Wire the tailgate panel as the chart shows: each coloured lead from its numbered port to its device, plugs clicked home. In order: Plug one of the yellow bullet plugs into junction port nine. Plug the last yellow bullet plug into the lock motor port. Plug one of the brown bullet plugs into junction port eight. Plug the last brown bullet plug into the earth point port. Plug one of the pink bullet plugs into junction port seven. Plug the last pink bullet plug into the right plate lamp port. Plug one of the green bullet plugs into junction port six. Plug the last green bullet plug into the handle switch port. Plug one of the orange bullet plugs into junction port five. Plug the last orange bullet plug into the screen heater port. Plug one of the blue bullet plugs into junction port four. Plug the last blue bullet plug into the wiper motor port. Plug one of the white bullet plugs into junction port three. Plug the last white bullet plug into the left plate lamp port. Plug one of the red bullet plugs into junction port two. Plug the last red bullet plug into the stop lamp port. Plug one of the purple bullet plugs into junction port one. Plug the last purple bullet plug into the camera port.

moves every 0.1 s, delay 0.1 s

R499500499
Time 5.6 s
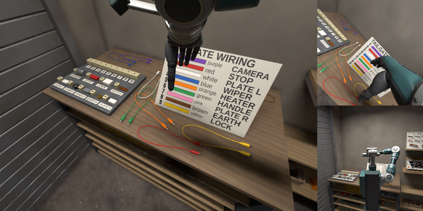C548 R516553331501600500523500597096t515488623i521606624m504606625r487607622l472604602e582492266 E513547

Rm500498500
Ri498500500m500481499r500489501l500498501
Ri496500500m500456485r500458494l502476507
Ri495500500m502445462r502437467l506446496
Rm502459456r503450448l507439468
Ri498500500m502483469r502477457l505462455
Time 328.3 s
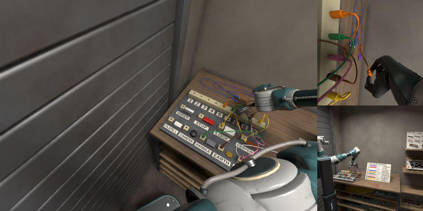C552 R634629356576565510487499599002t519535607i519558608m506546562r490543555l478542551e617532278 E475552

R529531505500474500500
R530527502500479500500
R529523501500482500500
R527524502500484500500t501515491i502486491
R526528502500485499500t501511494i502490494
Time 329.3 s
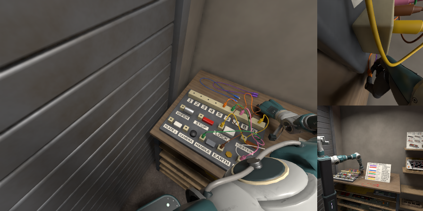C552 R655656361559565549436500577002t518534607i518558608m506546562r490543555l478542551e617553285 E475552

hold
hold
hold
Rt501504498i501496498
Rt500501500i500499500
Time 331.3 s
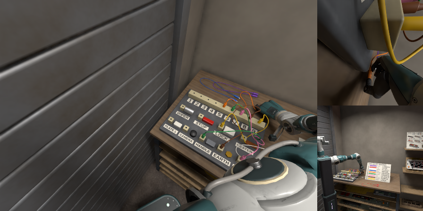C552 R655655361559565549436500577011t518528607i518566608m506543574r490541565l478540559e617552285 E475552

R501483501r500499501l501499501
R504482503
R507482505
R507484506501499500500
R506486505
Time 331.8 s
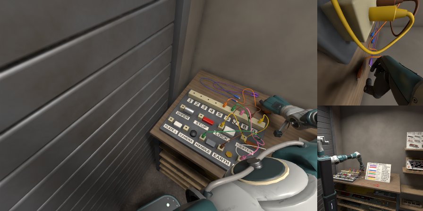C552 R658647364558565549436500577011t518528606i518566608m506543574r490540566l479539560e618548282 E475552

R505489504
R503491503
R501495501
hold
hold
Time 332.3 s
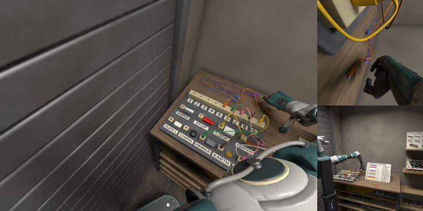C552 R660644365558564550436499576011t518528606i518566608m506543574r490540566l479539560e618546282 E475552

hold
hold
hold
hold
R499497499
R499492499e500497501
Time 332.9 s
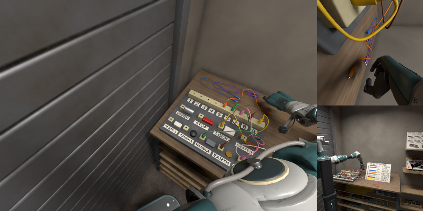C552 R660644365558564550436499577011t518528606i518566608m506543574r490540566l479539560e618546282 E475552

R499484499e500489501
R498477499e499482503
R498473498e499478501
R498476499e500481500
R499476499e500482501
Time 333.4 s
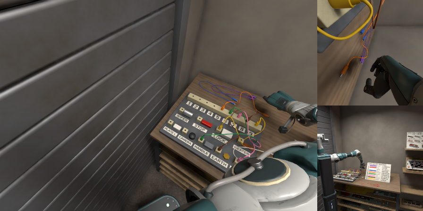C552 R660642365558564550436499577011t518528606i518566608m506543574r490540566l479539560e619544281 E475552

R499477499e499481503
R499475499e499480503
R498479499e499483502
R498480499e500484502
R499479499e499483503
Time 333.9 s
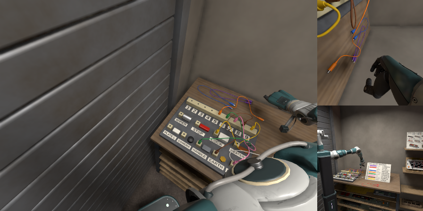C552 R660642365558564550436499577011t518528606i518566608m506543574r490540566l479539560e619544281 E475552

R499478499e499482504
R498482499e499485506
R498489499
hold
hold
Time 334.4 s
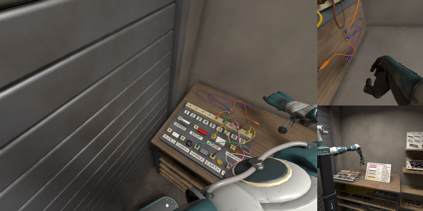C552 R660644365558564550436499576011t518528606i518566608m506543574r490540566l479539560e618547282 E475552

hold
hold
R498499499500501500500
R496499499500505499500
R494500499501510498500
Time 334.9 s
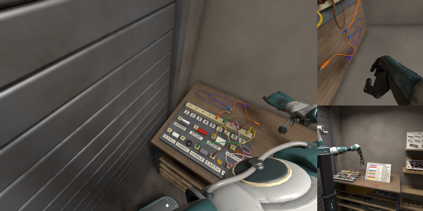C552 R660644365560564548438500578011t518528606i518566608m506543574r490540566l479539560e618546281 E475552

R492501498502514498500
R491502497502517498500
R491502497501519498500
R492503498500520498500
R493505498499521499500
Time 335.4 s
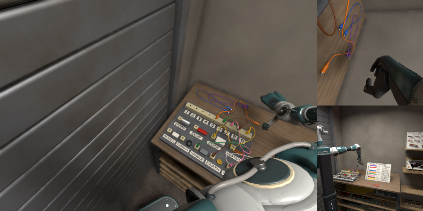C552 R657645364574561529464499593011t518528606i518566608m506543574r490540566l479539560e618546281 E475552

R494506497499524500500
R495508496499528503500
R498511495499530506500
R501514494499529510500
R505516493501528513500
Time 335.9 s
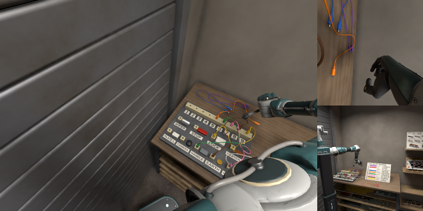C552 R656651361574567492511500599011t518528606i518566608m506543574r490540566l479539560e617553286 E475552

R507519492504527515500
R509523492506525517500
R511526491508524518500
R512526490509522517500
R511525490509518515500
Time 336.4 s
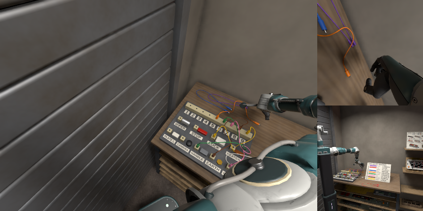C552 R660664356543587474553500585011t518528606i518566608m506543574r490540566l479539560e614561291 E475552

R509521492509513512500
R506515494507509509500
R503509495504506505500
hold
hold
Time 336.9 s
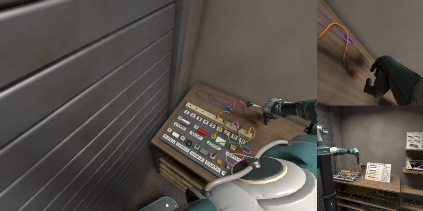C552 R663672354526594477565500576011t518528606i518566608m506543574r490540566l479539560e613565292 E475552

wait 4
R498498497
hold
hold
hold
R497504499
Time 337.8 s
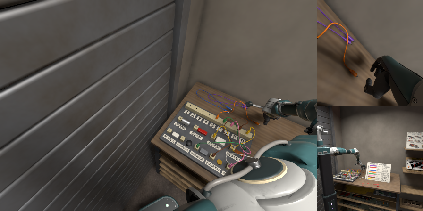C552 R663671354526594477565500576011t518528606i518566608m506543574r490540566l479539560e613564292 E475552

R494510500
R492515501501501501500
R492517501
R491520501
R493520501
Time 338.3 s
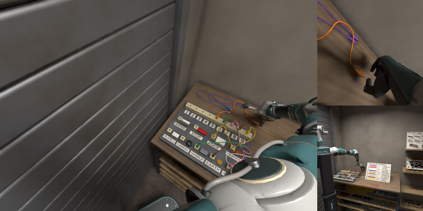C552 R659680355525594478566500575011t518528606i518566608m506543574r490540566l479539560e610571294 E475552

R496518500
R498515498
R499511497
R498507498
hold
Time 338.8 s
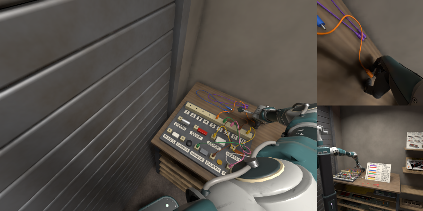C552 R659687356526594478566500575011t517528606i518565607m506543574r490540566l479539560e607579296 E475552

hold
R498501498t500503500i500498501
Rt500505500i500496501
hold
Ri500496501
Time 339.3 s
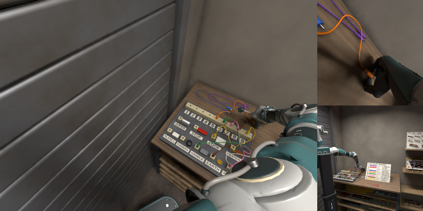C552 R659687356526594478566500575006t517532606i518563607m506543574r490540566l479539560e607579296 E475552

Ri500496501
Rt500501500i500496501
Rt500502500i500495500
Ri500500501
Rt501505497i501495497m500500499r500500499l500501499
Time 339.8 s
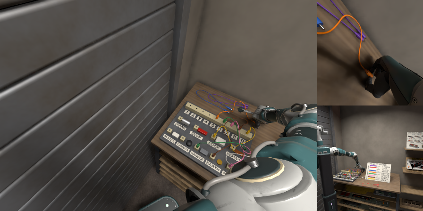C552 R660687356526594478566499575002t517534607i518559608m506543574r490540566l479539560e607579296 E475552

Rt501511494i502489494m500500497r500500497l500500497
Rt502515490i503484490
R496501498t502514492i503485492m500500497r500500497l501500497
Rt502515491i503484491m500500497r500500497l501501497
Rt502514492m500500497
